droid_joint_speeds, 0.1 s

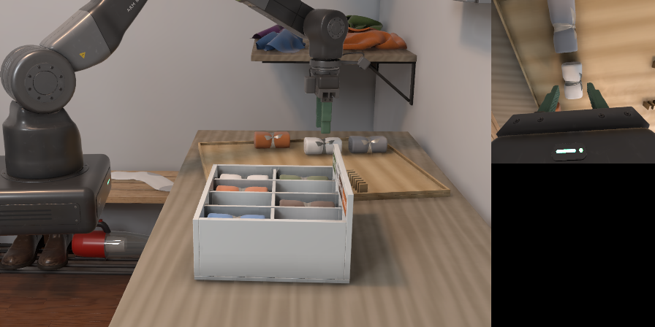R joints -26 55 62 0 63 26, 649 210 77, 0 0 -100, 0 -100 0, 54. Torso joints 425. Base. Camera 363 -1267 419, 7 96 -28, 100 -7 0

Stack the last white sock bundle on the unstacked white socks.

[0.00, 0.00, 0.00, 0.00, 0.00, 0.00, 0.51, 0.000, 0.000, 0.000, 0.00]
